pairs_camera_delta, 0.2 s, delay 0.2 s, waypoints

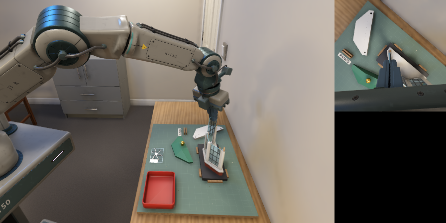R 164 19 703, 25 70 67, 67 37 -64, 1. Camera 554, -1 -86 -51

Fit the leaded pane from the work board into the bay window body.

position x=-2 y=+45 z=+26 grip=-1
